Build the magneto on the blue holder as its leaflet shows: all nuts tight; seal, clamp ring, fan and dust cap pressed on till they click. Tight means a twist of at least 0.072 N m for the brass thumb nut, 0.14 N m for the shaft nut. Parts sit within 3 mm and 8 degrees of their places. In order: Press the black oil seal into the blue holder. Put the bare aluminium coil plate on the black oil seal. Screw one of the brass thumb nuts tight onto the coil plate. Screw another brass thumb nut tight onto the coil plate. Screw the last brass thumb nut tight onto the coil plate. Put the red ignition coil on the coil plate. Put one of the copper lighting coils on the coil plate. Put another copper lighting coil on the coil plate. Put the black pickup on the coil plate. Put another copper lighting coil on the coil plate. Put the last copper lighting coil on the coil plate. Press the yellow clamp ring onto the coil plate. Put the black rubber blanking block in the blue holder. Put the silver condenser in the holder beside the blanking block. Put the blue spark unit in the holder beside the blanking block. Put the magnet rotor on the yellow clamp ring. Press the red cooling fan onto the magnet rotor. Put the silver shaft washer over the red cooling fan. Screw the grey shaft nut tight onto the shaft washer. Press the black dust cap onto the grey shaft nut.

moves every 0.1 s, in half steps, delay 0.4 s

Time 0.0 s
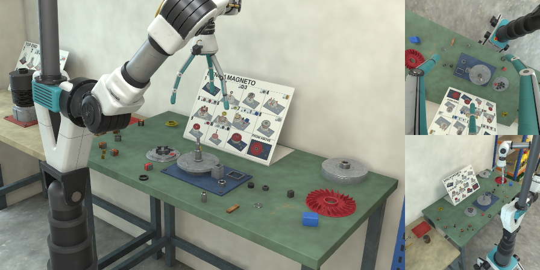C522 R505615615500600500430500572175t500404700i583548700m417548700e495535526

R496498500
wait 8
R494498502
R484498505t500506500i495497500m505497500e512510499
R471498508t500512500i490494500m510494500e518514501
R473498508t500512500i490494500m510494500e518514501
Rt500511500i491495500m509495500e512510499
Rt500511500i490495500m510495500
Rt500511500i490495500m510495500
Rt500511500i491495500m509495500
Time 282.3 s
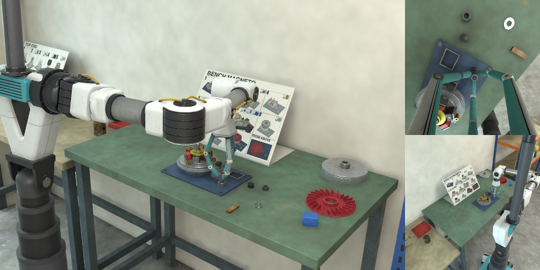C522 R521682618500600500435500424013t500491699i513509699m489508699e491603533

R501496510478500501500i484494494
R500498504i483493494m512496496
R498504498
R496508496
hold
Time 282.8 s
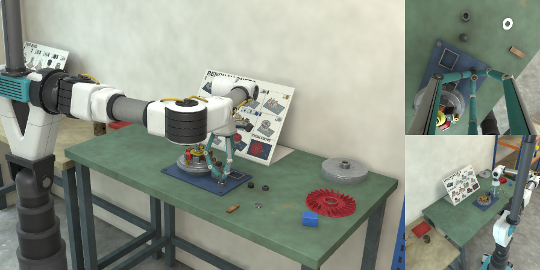C522 R521681618499600493435494424013t500490699i513508699m488508699e495605539

hold
hold
R496498500
hold
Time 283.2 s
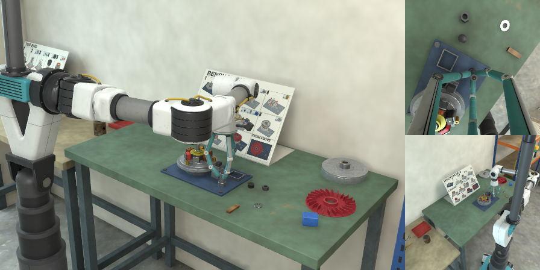C522 R521683618499599489435491425013t500490699i512508699m488508699e496605540

Rt500505498i483493493m514496495
R498502500t500506498
R498508500i482492493
R498512500i484493494m515496495
R498512500i483493494m515495495
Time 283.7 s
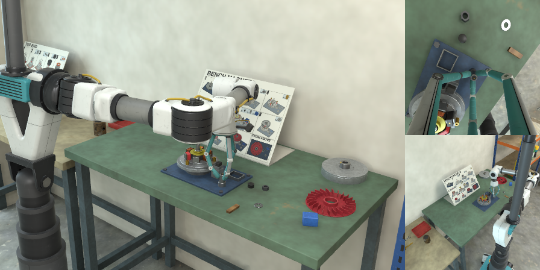C522 R521683618499599489435491425013t500490699i512508699m488508699e496605540

R498508500t500507498
Ri482493493m516495494
hold
Rt501508497i481492492m517494494
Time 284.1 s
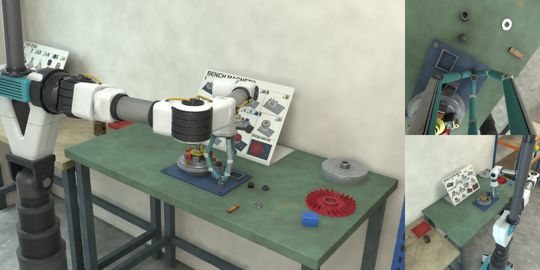C522 R521684618499599489435491425013t500490699i512508699m488508699e496605540

R498500500
hold
Rt500505499i485494495m513495496
Rt500502500i495498499m504498499
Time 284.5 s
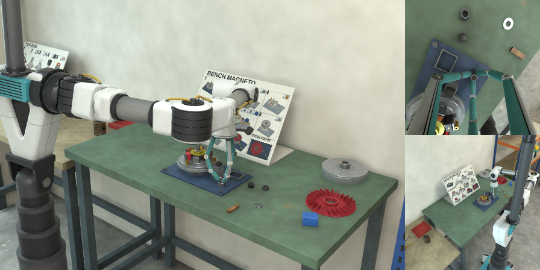C522 R521686618499599489435491425013t500490699i512508699m488508699e496605541

R498498500t500499500i501500500m499500500
Rt500499500i501501500m499501500
Rt500498500i501501500m498501500
Rt500497500i501501500m498501500
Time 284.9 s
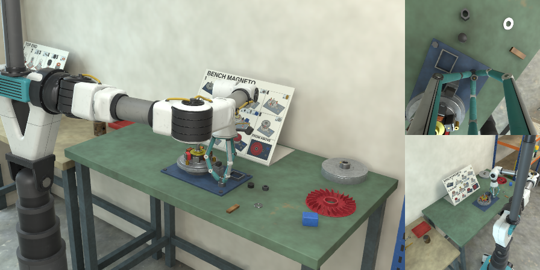C522 R521686618499599489435491425013t500491699i513508699m489508698e496605541

Rt500492500i504502500m495502500
Rt500486500i509505500m490505500
Rt500483500i514507499m486507500
Rt500487501i510505500
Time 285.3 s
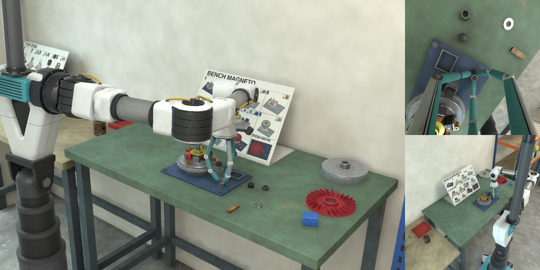C522 R521686618499599489435491425017t500489699i515509700m486509699e496605541

Rt500493500m495502500
hold
hold
R496496500
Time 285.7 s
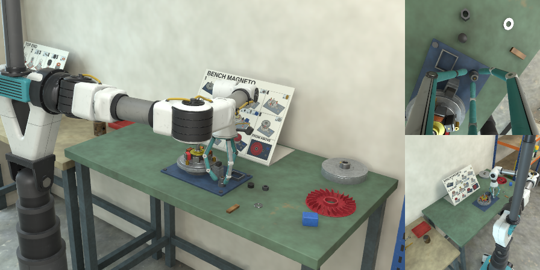C522 R521686618499599489435491425045t500472699i525515699m474515699e496605541

hold
R496494500
R498488500
R498456498
R500424494
R518408471
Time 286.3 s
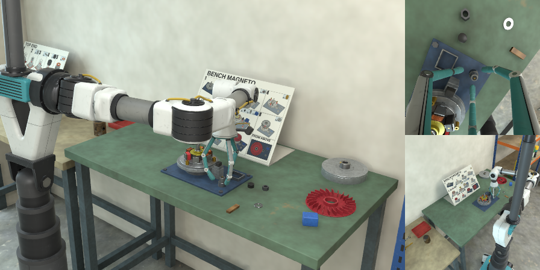C522 R521685618499599489435491425052t500468699i528516700m472516699e496605541

R539418444502500500500
R567446412504498500500e467492450
R585474393
R597494384506498500500
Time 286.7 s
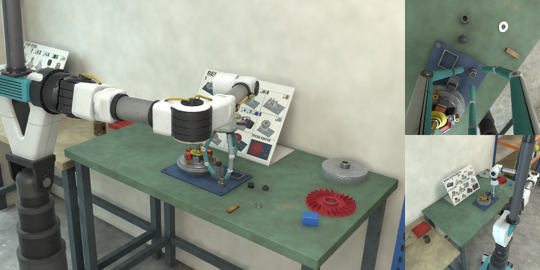C522 R522678617499599489435491425052t500468699i528516700m472516699e496605540

R605506382506498498500
R609510386506496498500
R613514389506496498500e494504492
R619518395506496498500
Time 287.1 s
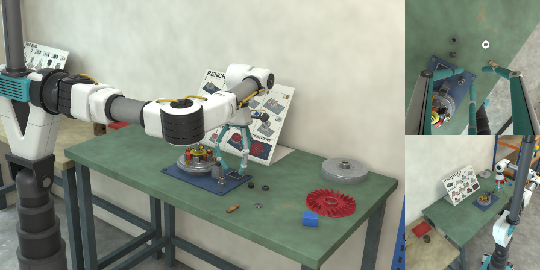C522 R533670603499600491436493424052t500468699i528516700m472516699e491603533

R622522401506498496500
R624526407504498496500
R621530415504498496500
R604538430
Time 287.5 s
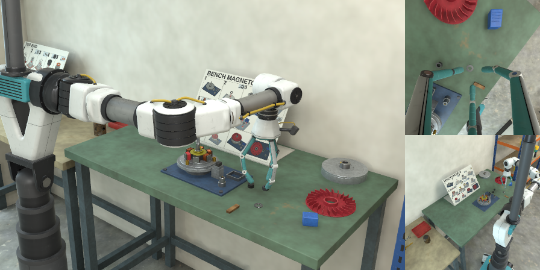C522 R553672584498600496437495422052t500468699i528516700m472516699e487602528

R579544447502498496500
R546534469
hold
hold
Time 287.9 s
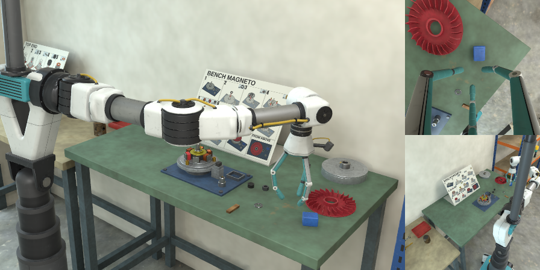C522 R574677569498600499438499422052t500468699i528516700m472516699e491603533

hold
R496496500
hold
R498502502t500505500i496497500m503498501
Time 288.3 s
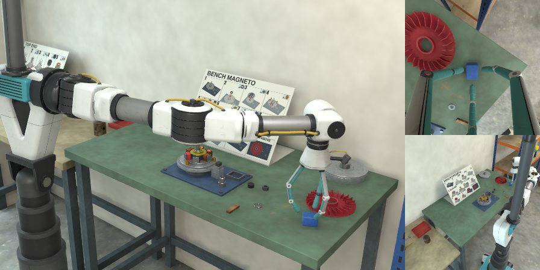C522 R583683563499600500439500421052t500468699i528516700m472516699e495605539

R500514502500498500500
R500524502i495497500m504498500
R500526502t500505500i495498500m505497500
R498520500i495498500m505497500
R496510500t500505500i495497500
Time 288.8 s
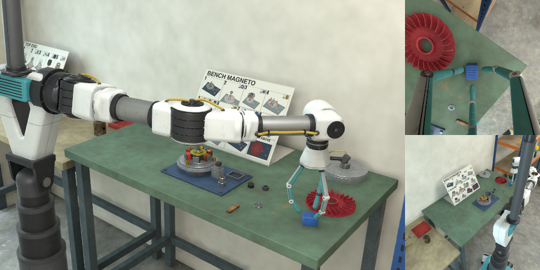C522 R583683563500600500439500421048t500470699i526515700m473515699e495605540

Rt500502500i496497499m504498499
Rt500508498i490493497m510494497
Rt500513496i484489494m517491494
Rt500514496i483489494m517490494
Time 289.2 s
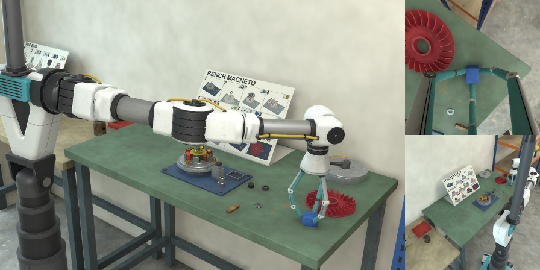C522 R584687563500600500439500421039t500475699i522513700m477513700e496605541

Rt500513496i483488494
Rm516491495
R494494504i484488494
R487470513500504500500
R474446531500508500500
R448434563500516500500
R424438594500520500500e485496477
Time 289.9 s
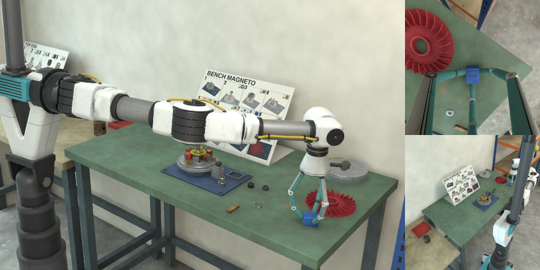C522 R584688563500600500439500421035t500477699i520513699m479512699e496606541

R411448617500524500500e487500481
R404458624500528500500e494504492
R402464628502532500500
R400470628502534502500
